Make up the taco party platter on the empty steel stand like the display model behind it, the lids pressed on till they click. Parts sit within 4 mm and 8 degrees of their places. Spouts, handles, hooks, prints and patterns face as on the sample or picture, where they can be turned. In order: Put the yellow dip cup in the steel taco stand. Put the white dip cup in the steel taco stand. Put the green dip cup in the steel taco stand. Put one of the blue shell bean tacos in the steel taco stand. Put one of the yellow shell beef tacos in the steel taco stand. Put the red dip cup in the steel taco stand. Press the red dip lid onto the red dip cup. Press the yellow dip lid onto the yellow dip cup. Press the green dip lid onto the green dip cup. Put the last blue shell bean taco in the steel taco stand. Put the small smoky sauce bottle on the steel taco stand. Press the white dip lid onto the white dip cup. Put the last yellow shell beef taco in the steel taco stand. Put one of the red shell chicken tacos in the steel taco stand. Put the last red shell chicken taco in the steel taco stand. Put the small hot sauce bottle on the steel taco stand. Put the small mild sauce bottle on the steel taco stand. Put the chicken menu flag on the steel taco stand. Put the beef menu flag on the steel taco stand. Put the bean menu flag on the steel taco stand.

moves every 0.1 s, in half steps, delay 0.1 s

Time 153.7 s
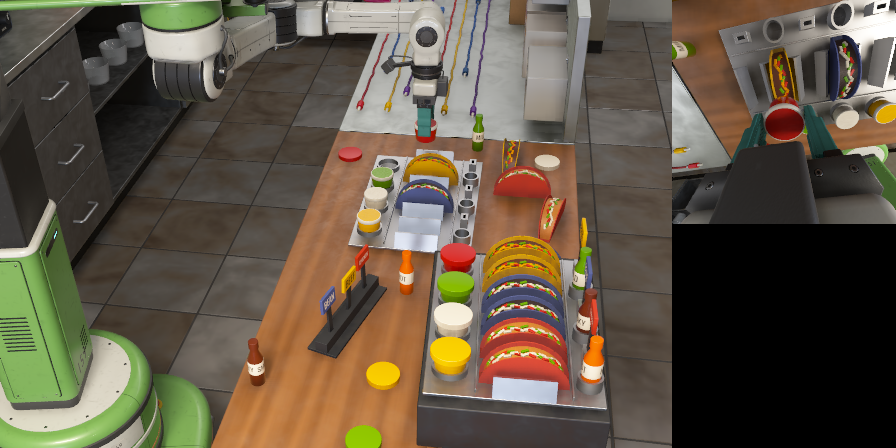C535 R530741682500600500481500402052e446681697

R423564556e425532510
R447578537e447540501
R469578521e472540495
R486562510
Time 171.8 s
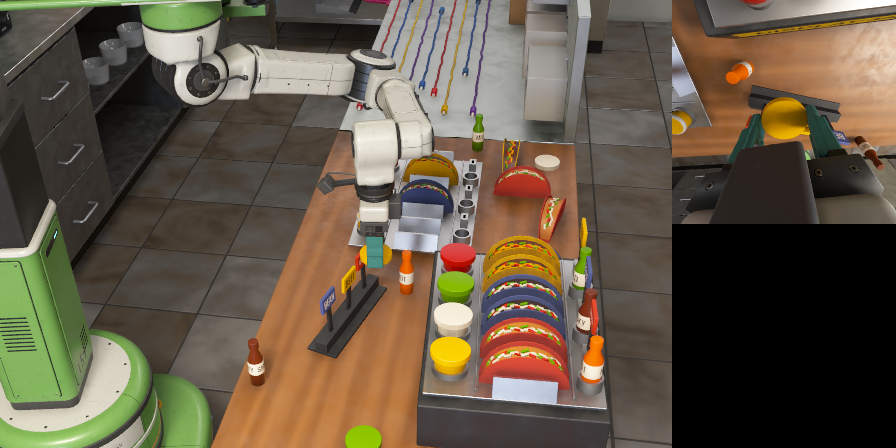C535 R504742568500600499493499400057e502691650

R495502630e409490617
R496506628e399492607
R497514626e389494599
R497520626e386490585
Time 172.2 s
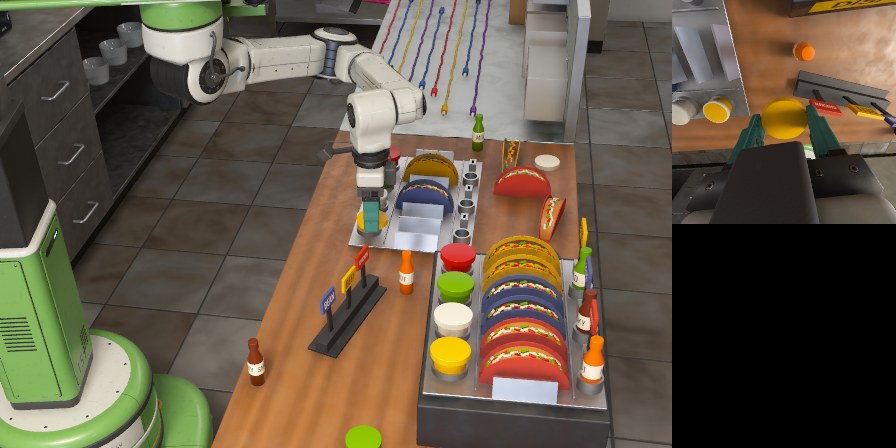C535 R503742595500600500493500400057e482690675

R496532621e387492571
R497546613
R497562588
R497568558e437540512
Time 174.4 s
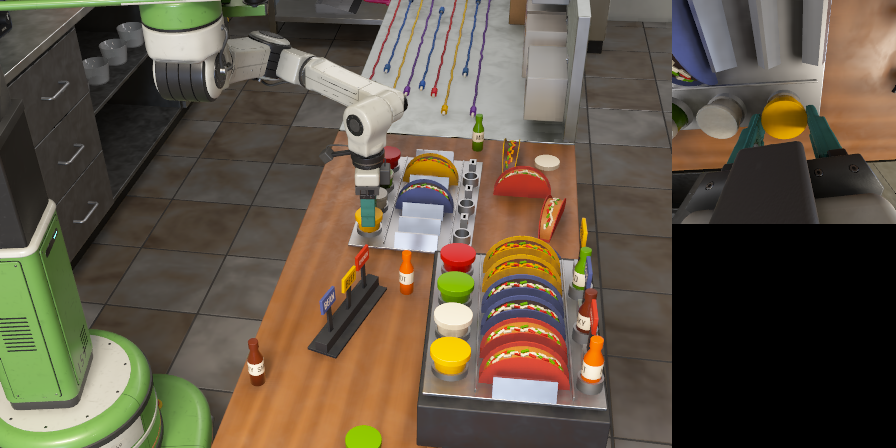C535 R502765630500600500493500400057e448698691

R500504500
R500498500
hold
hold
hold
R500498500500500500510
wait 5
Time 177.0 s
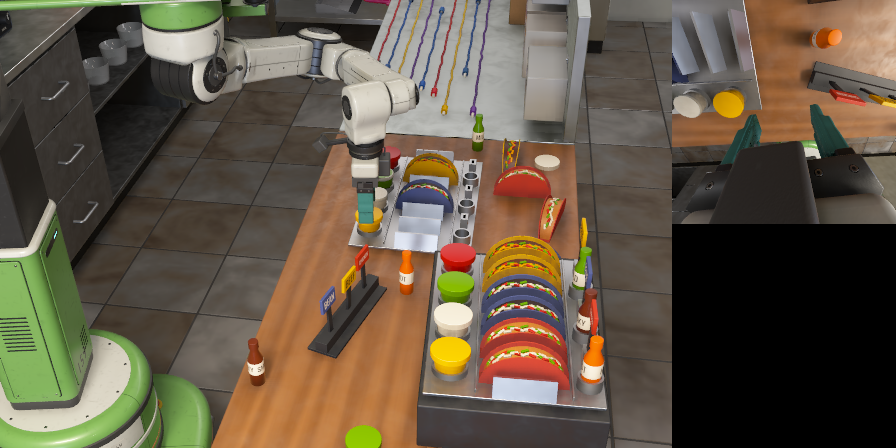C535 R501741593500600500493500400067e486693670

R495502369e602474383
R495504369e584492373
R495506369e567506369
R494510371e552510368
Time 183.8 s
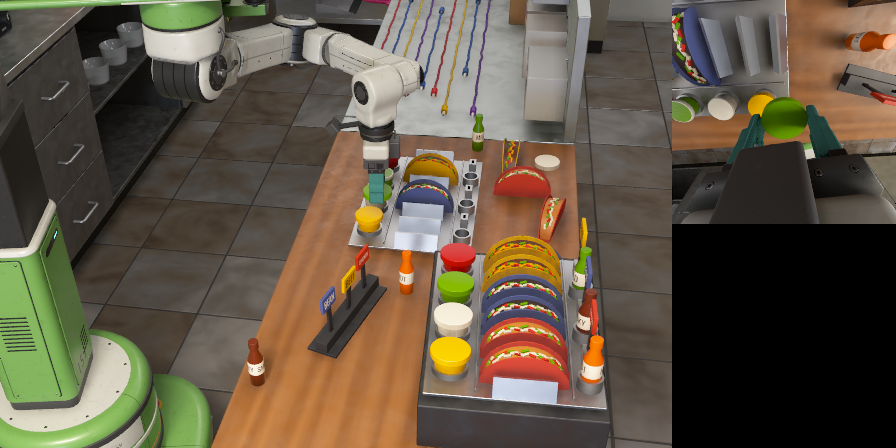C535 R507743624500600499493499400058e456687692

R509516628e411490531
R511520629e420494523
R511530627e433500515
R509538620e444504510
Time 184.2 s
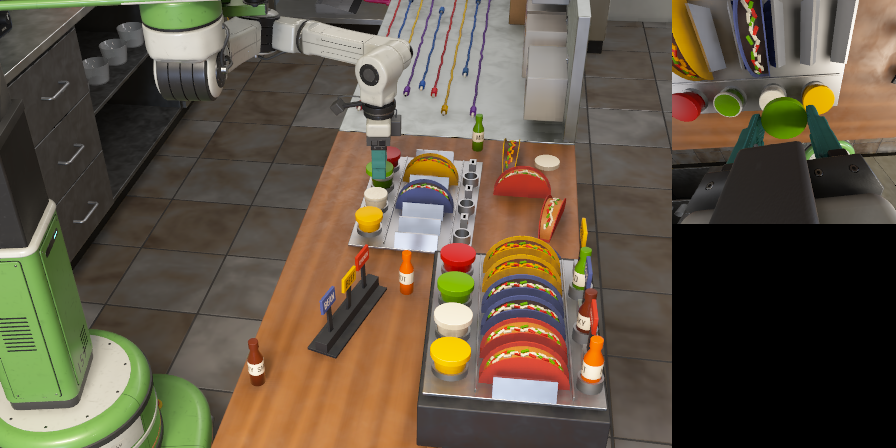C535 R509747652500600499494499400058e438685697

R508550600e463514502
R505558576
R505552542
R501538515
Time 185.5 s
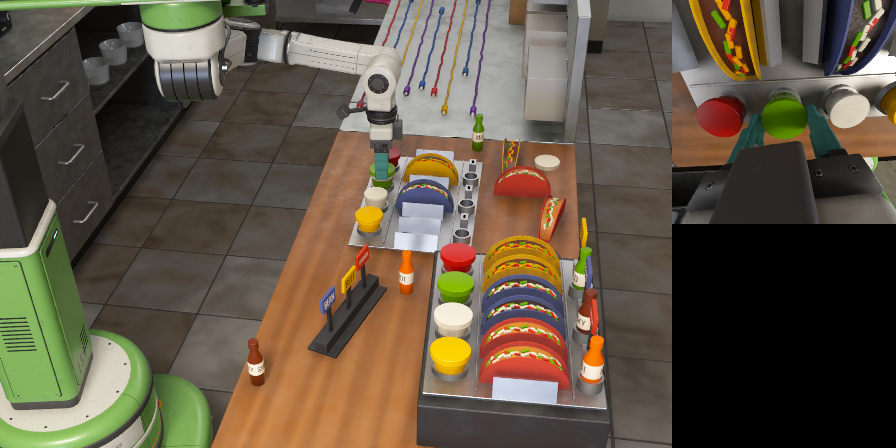C535 R510764672500600500493500400058e432692697

R500508500
R500508500
R500506500
R500508500
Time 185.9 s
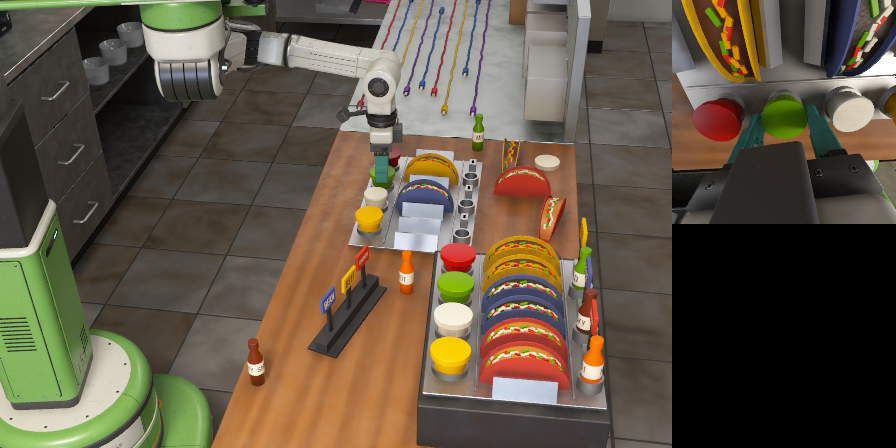C535 R510765672500600500493500400058e433693696

R500510500
hold
hold
R500504500
R500500500
R500498500
hold
hold
R500498500500500500510
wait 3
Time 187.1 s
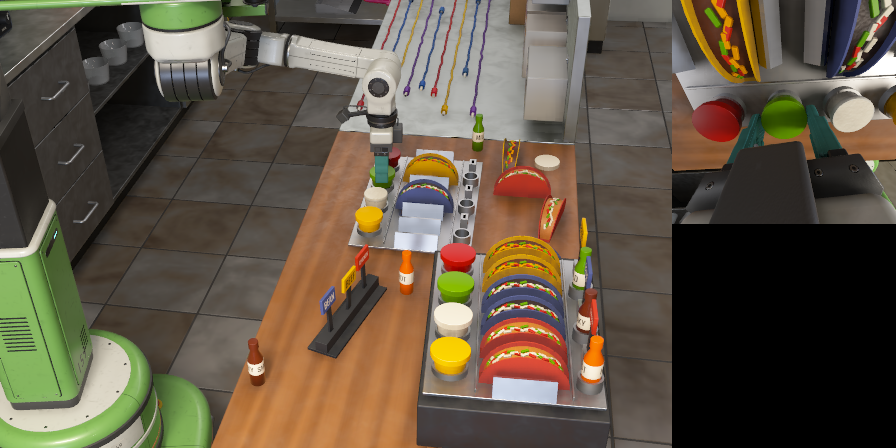C535 R510765672500600500493500400058e433693696

hold
hold
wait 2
R500486500
R501472498
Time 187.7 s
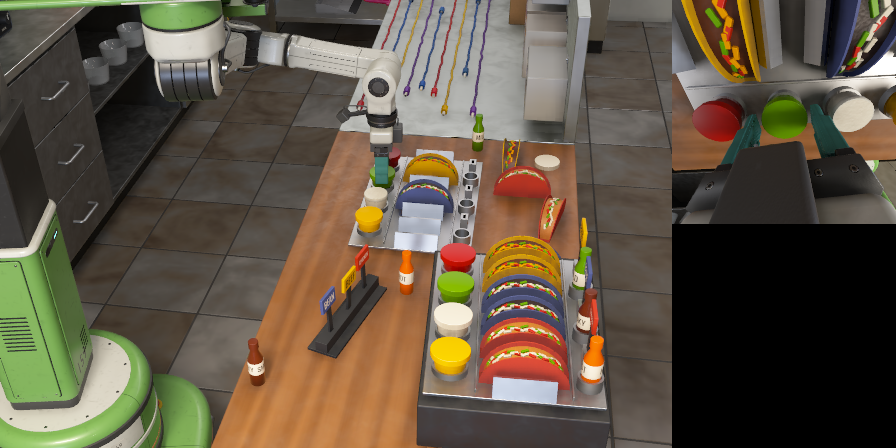C535 R510765672500600500493500400068e433693696

R510458489e513472506
R524452472
R546454448
R564462425
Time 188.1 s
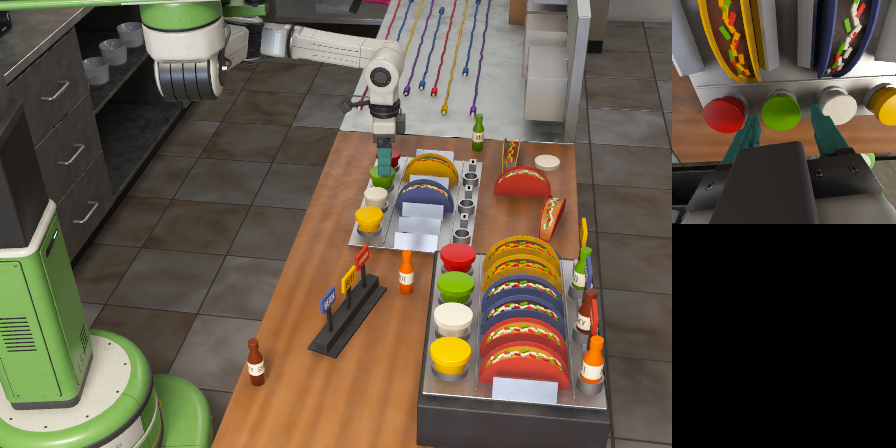C535 R513757670500600500493500400068e436688697

R577472412
R581480407e607494465
R581486405e608492457
R583490406e607494448
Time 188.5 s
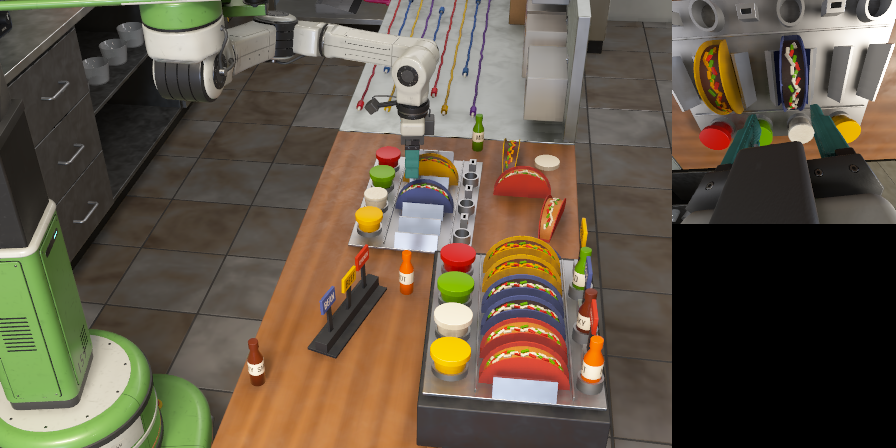C535 R528751652499600500493500400068e456687692

R583492406
R584494404
R584496404
R583498406501500498500e588496418
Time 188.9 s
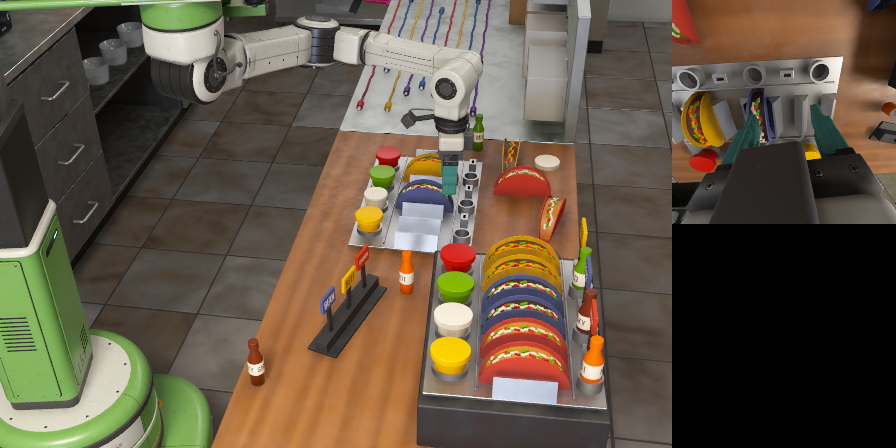C535 R549749629499600500493500400068e484686674

R581500407e584494411
R583502406e578490404
R583506406
R583508408
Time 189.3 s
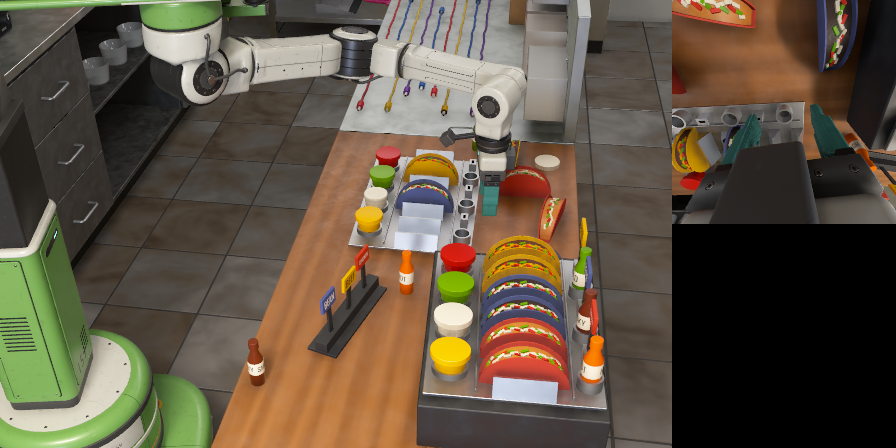C535 R564749611499600500494500400068e498685659

R572516419
R559522434
R540522459
R522520480
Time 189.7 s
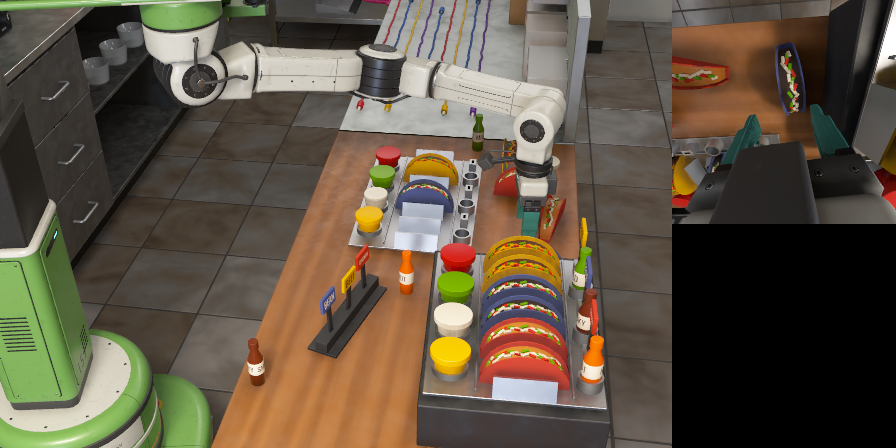C535 R581753592499600500494500400068e510685632

R508514496
hold
hold
hold
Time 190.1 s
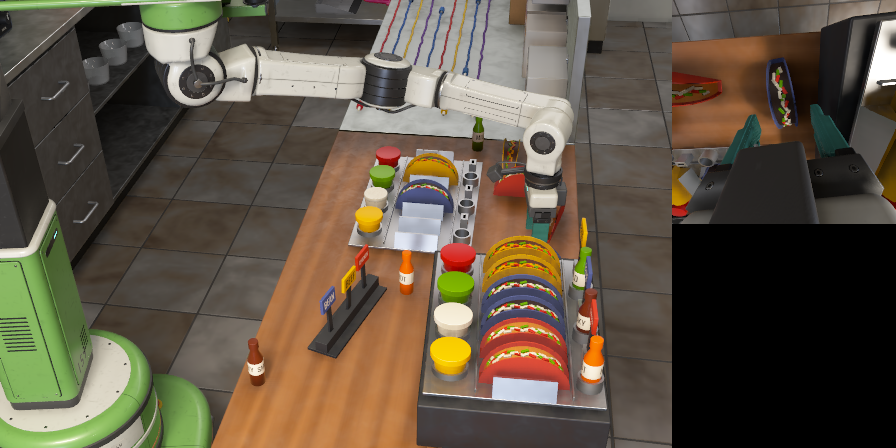C535 R582755591500600500494500400068e511686630

R500508500500500500477
R500518500
R500532500
R500540500
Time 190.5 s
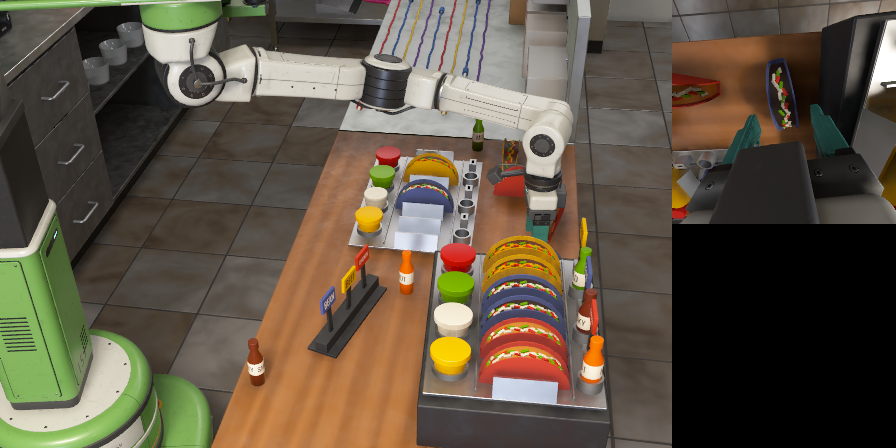C535 R583757591500600500494500400068e511687630

R500534500
R500522500
R499510502
hold
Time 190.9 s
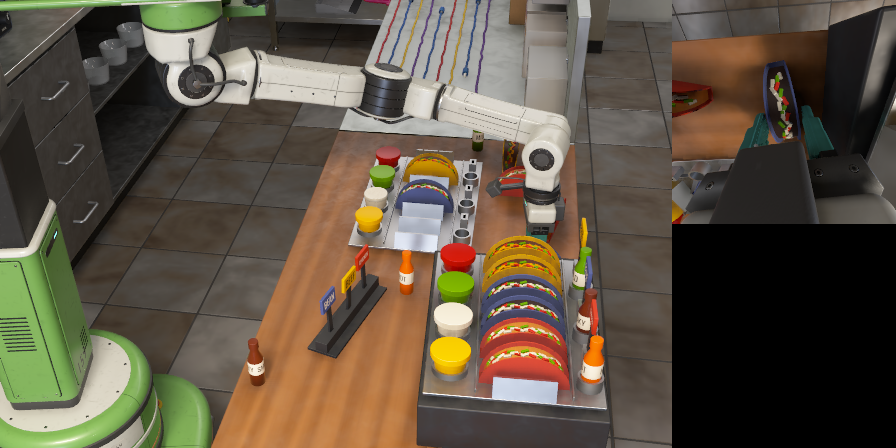C535 R583765591500600500494500400045e510691628

R500500500
hold
R500498500500500500495
hold
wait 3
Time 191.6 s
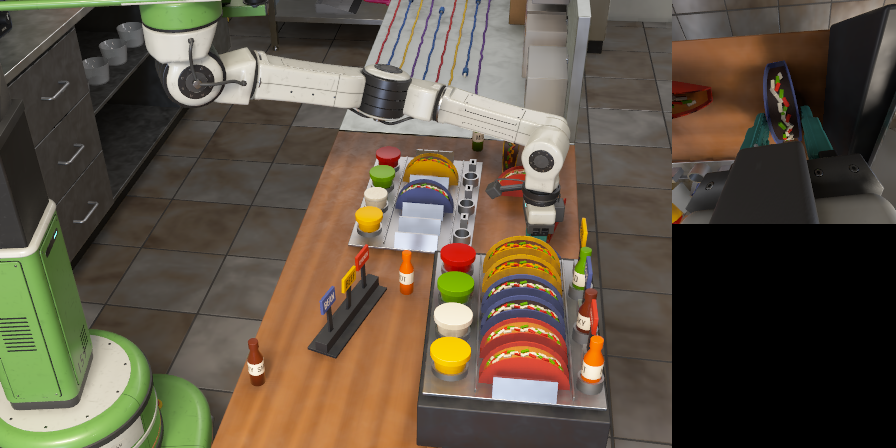C535 R583765591500600500494500400045e510691628

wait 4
R500500500500500500497
R500500500500500500497
hold
hold
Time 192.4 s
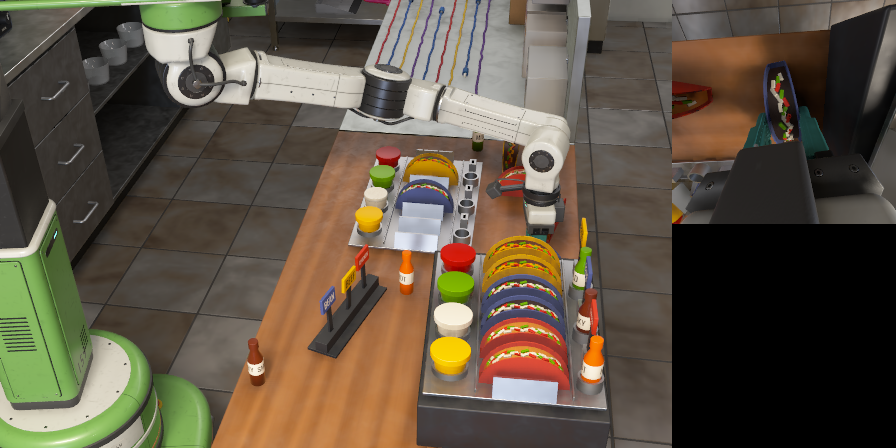C535 R583765591500600500494500400037e510691628

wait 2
R498488499
R497474503e499482516
R486460523e496474543
R472452543500502500500e481480574
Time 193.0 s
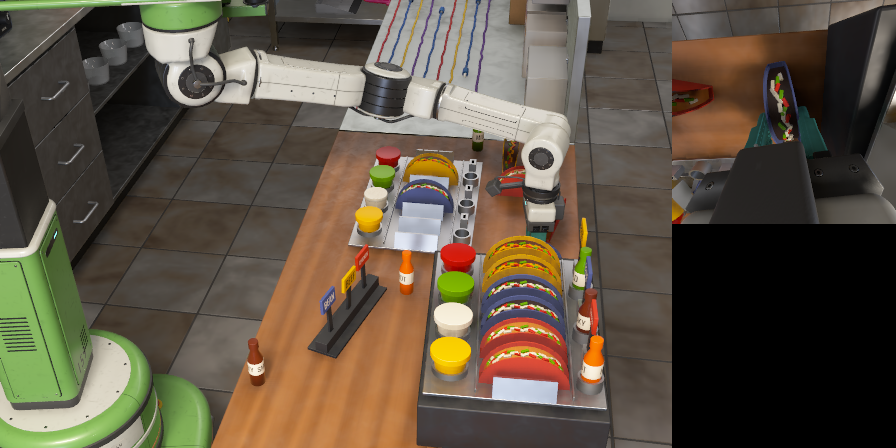C535 R582761592500600500493500400037e510688632

R455452569500504500500e468486599
R445452585500504500500e455484611
R439456597500506500500e446482613
R436460599499506502500
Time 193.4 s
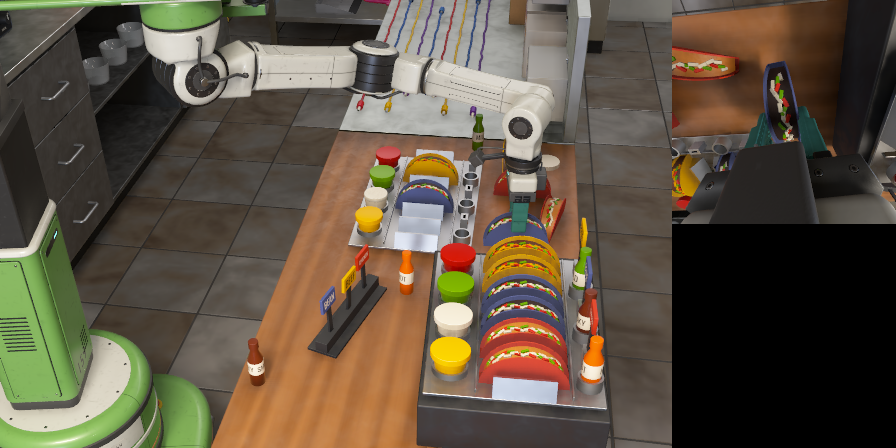C535 R574752605501600500491501400037e504686649

R436464600499504502500
R436468600499504502500
R435468602501506503500e424484584
R435468602501506503500e423480577
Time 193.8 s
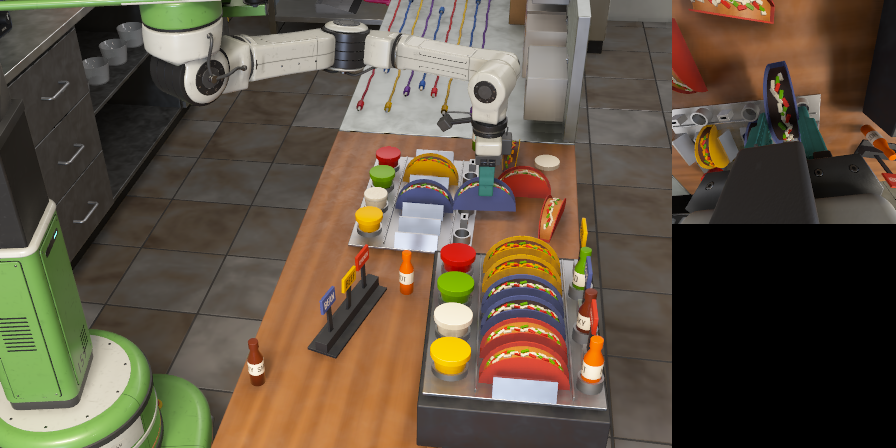C535 R558744629501600500487500401037e486682674

R435472602500506500500e418482571
R435480602500504500500e415490564
R436494599499504502500e418498552
R444510589499504502500e424506541
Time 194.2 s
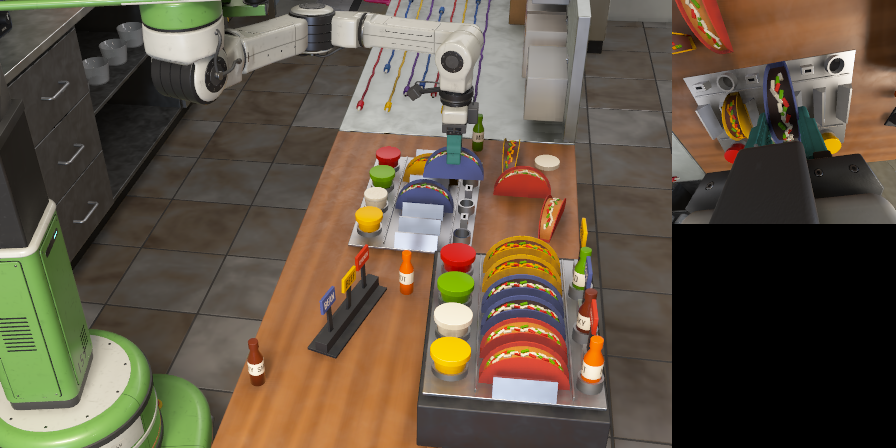C535 R546739648501600501484501401037e472680685

R458534566500504500500e442516527
R472556543e464524513
R486572521e483536500
R495576507
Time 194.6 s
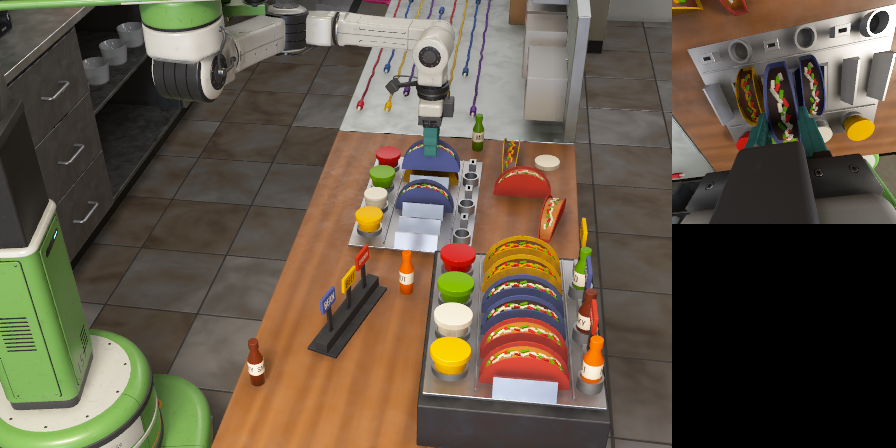C535 R536748663500600500481500402037e458685691

R500560500
R501536498
R500516500
hold
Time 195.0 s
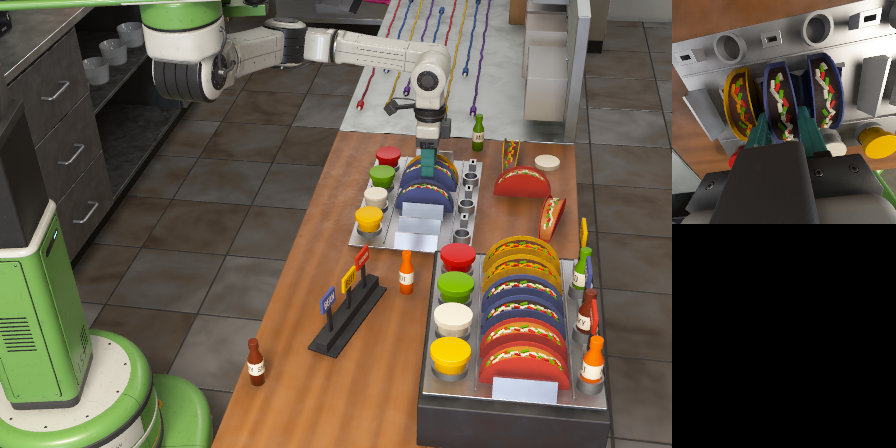C535 R536759664500600500481500402037e458691690

hold
hold
R500500500
R501504498502500501500
R499508497
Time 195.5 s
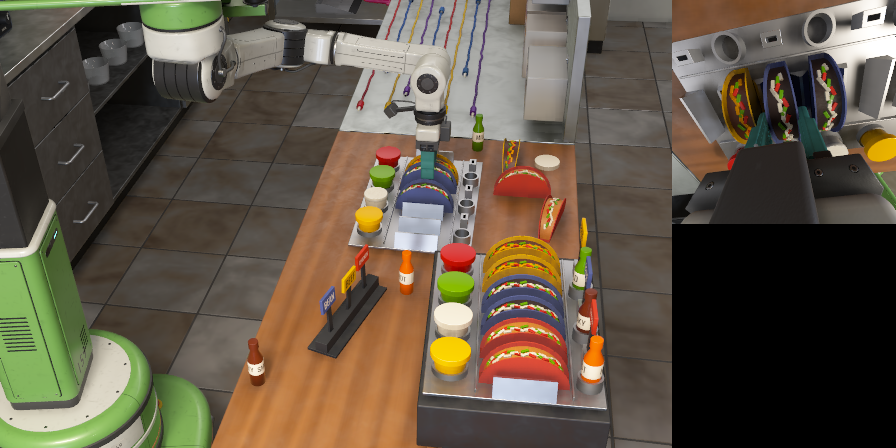C535 R536760664500600501481501402037e459691690

R498510499
R499510502
R500508500
R501506498
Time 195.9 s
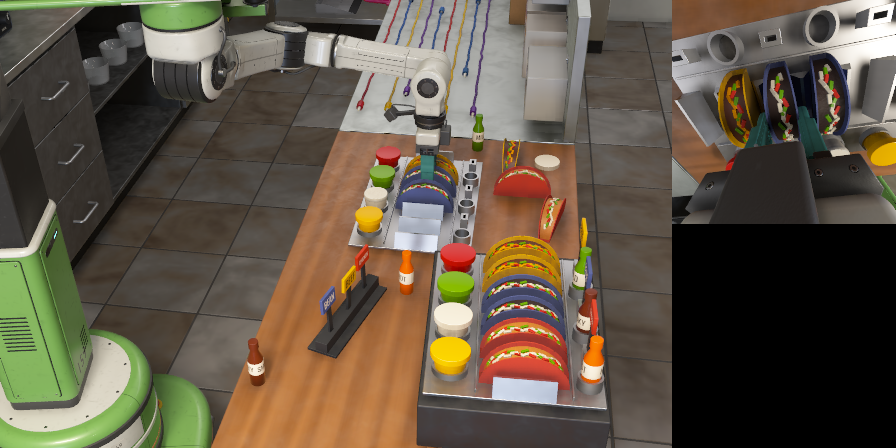C535 R536762664500600501481501402037e459692690

hold
hold
R500500500500500500508
hold
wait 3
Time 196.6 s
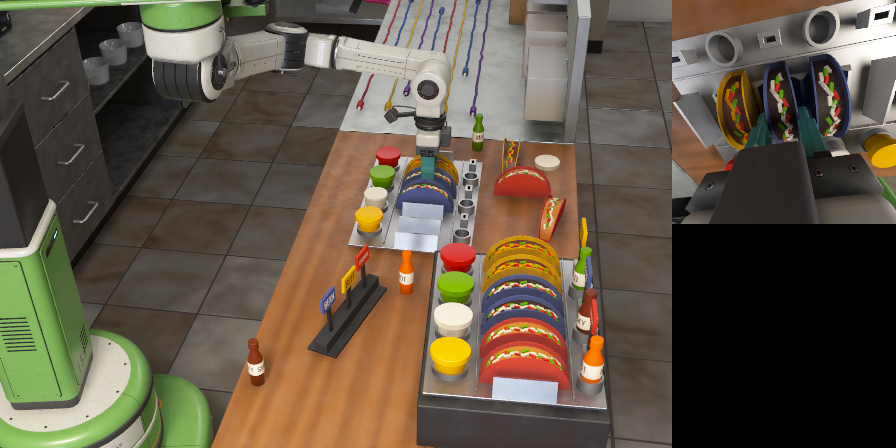C535 R536763663500600501481501402041e459692689

hold
hold
hold
R498486499
R498472499
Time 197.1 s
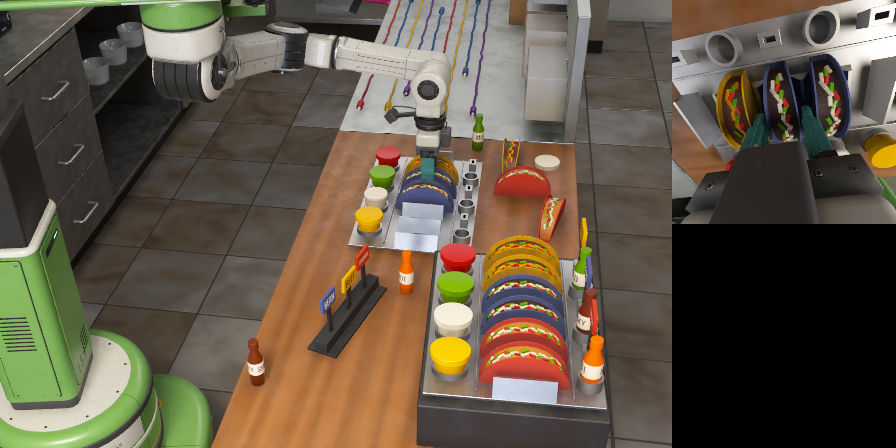C535 R536762663500600501481501402045e459692690

R499456496
R498448482e506468506
R494450451
R491458421
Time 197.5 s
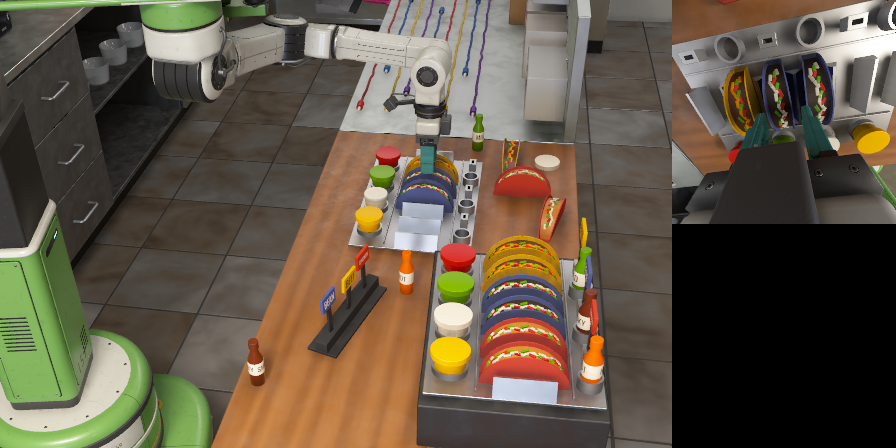C535 R536753661500600501481501402045e459688691

R485468395
R479474383e541494480
R474480379e547498474
R470484378e548502472
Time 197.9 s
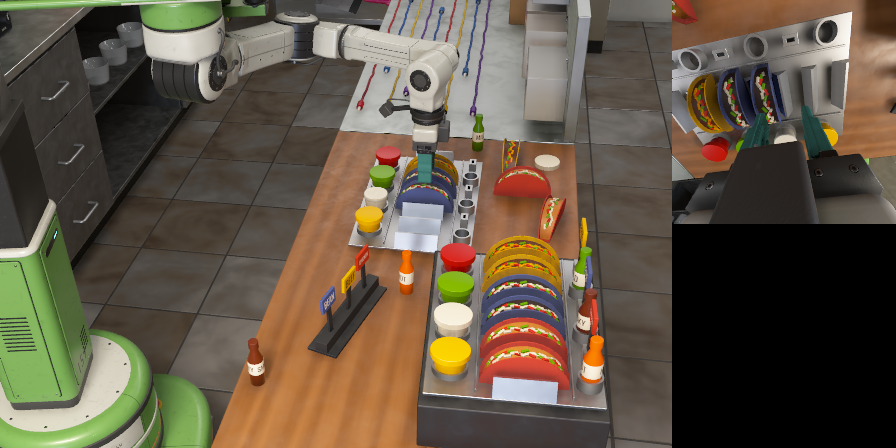C535 R532746638500600501481501402045e465686688

R466488378e552506465
R463488379e557508458
R458490382e556512456
R454492382e558514450
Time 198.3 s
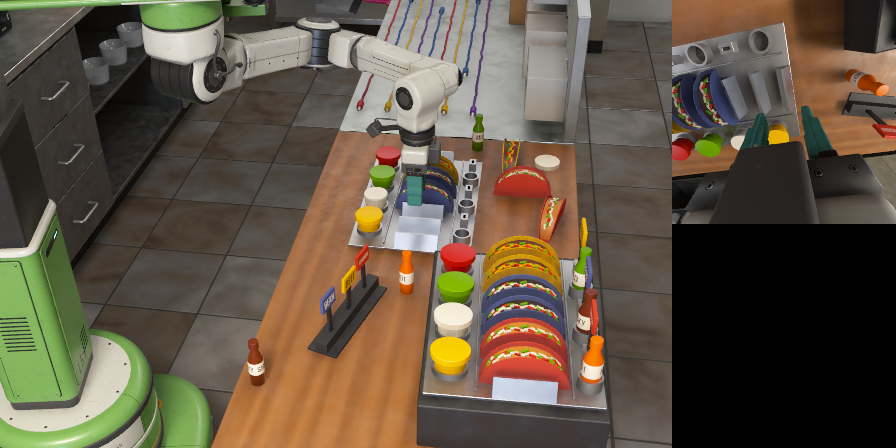C535 R525744612500600501481502402045e477687681

R450494383e560512443
R444496385497500501500e561510434
R439496388e559514427
R436496391
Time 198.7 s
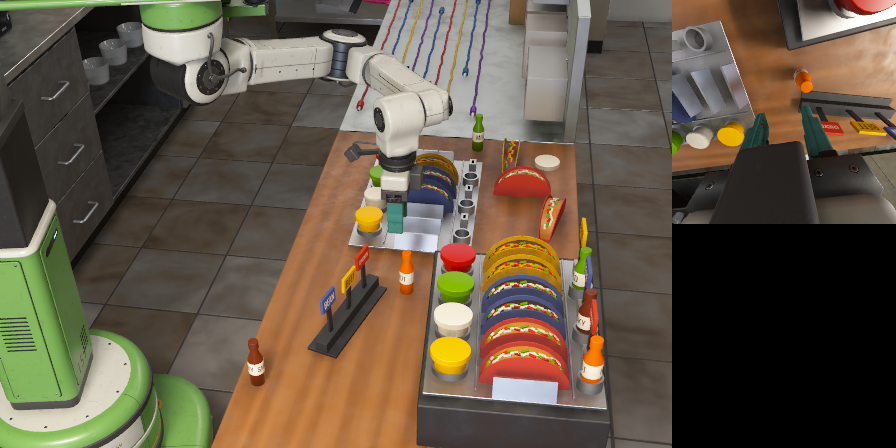C535 R512743584500600501481501402045e493690664

R431496394
R428496397
R425496398e549510396
R420498400e551484391
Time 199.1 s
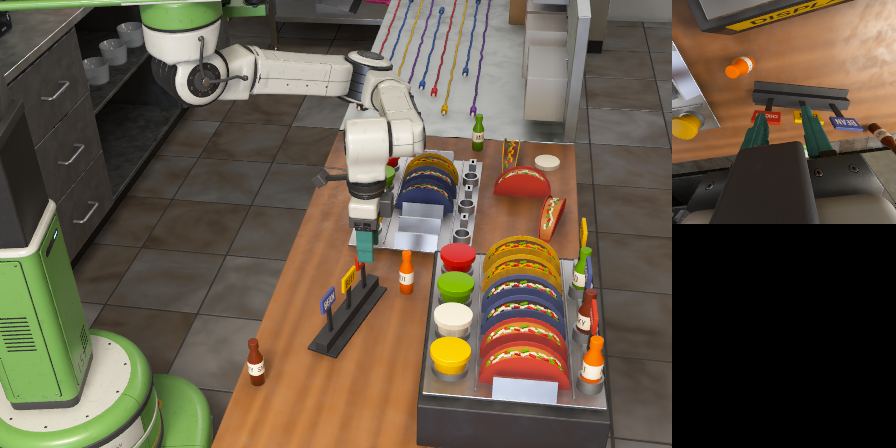C535 R499742564500600501481500402045e502693649

R416500405e544478384
R413500410e531498380
R410500412e517510371
R407502413
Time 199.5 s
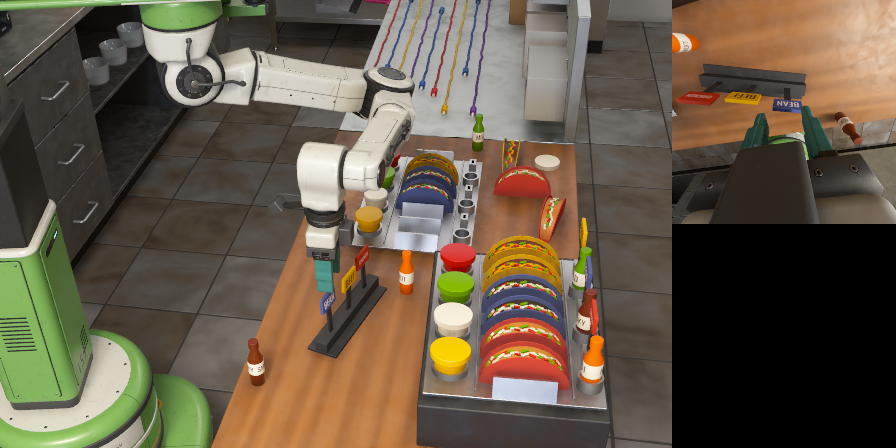C535 R480742544500600501481501402045e511691623

R404506418
R403510424
R411514433
R426516445e476512409
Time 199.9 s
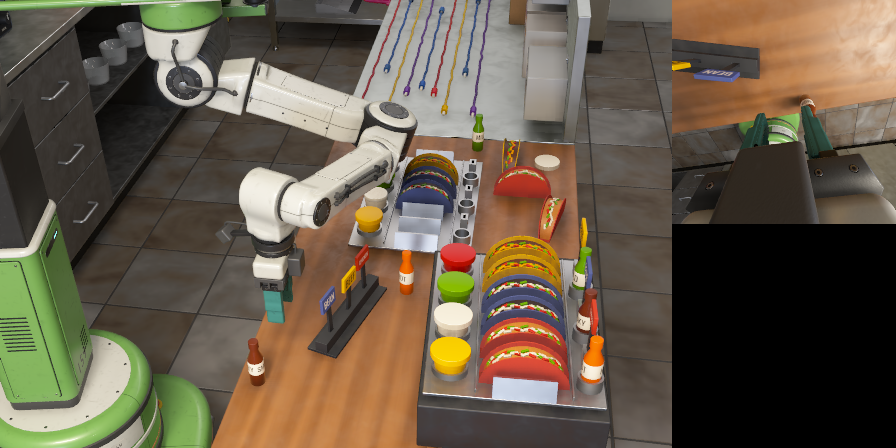C535 R460744527500600501481501402045e510695595

R449518463
R473518480
R487512494
hold
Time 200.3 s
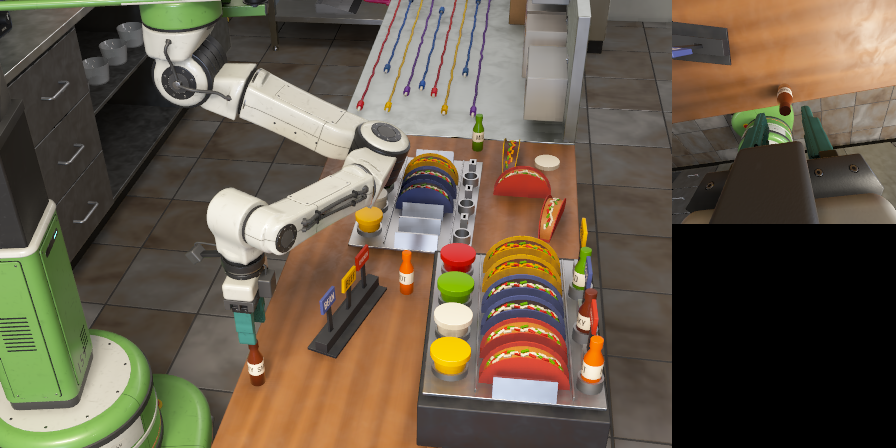C535 R451748520500600500481500402045e506698580

hold
hold
R500506500500500500482
R500516500
R500528500
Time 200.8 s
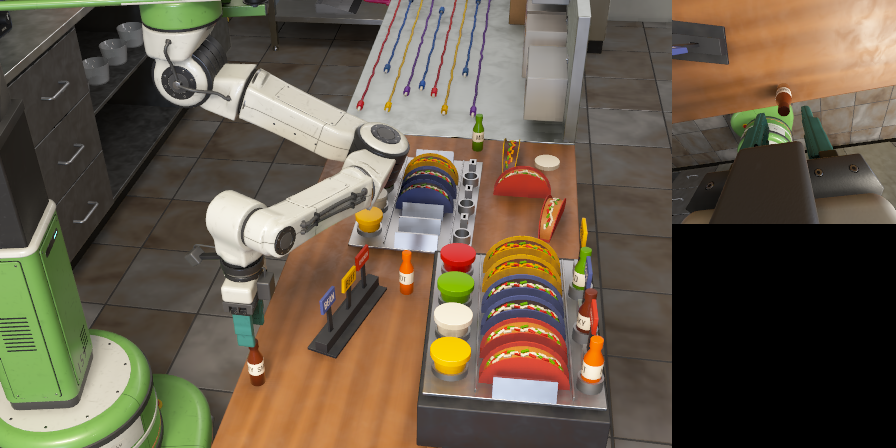C535 R450749520500600500481500402045e506699580

R500534500
R500530500
R499522502
hold
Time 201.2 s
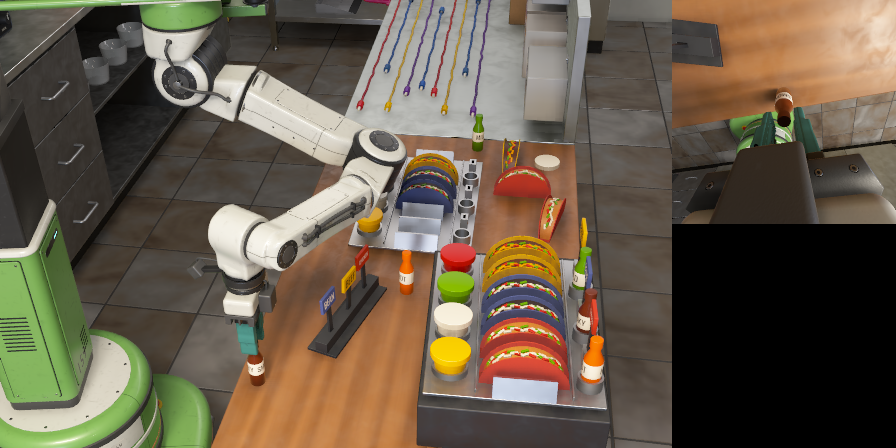C535 R450755520500600500481500402027e505702582

hold
hold
R500500500500500500487
hold
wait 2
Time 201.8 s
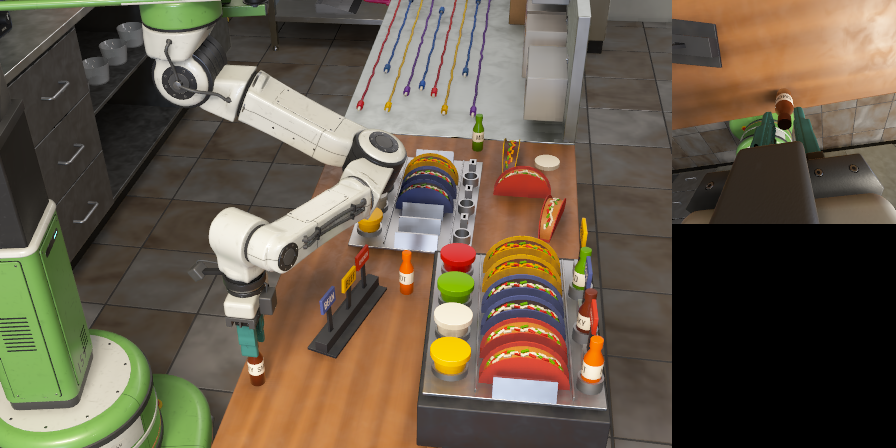C535 R450756520500600500481500402027e504703582

hold
hold
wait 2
R500486500
R502468501
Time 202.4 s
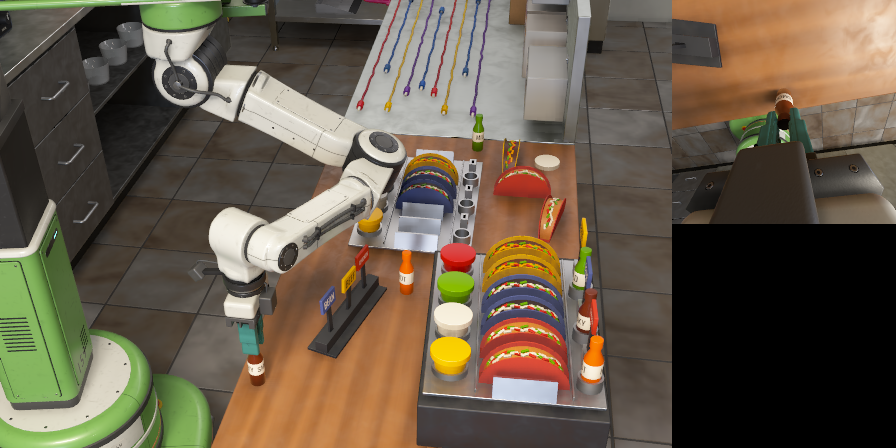C535 R450756520500600500481500402017e504703582

R507438505e514464496
R517416512500502500500e527428501
R537402528e537410528
R557402543500502500500e537420559
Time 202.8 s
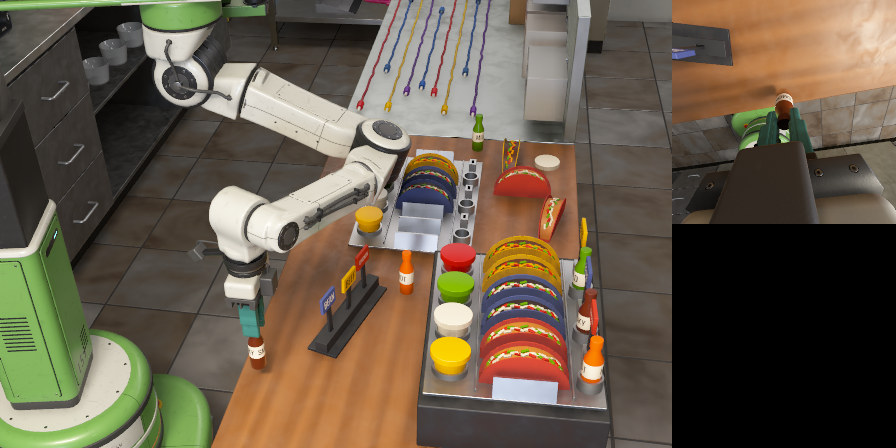C535 R452744521500600500481500402017e508695582

R573416557500504500500e535416588
R583434567500504500500e529420612
R590448576500504500500e514446624
R593460581500506500500e502474634
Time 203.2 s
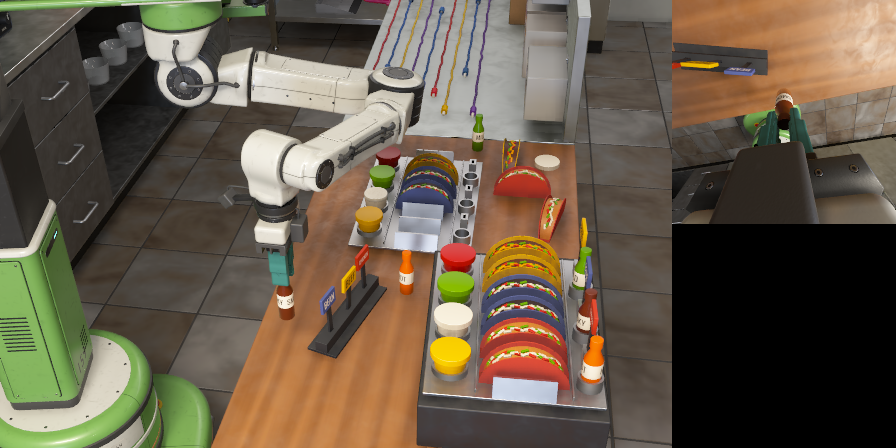C535 R469725535500600500478500402017e515675607

R593472585e489486630
R593478587502504501500e481488629
R592486589502506501500
R591490591501506498500
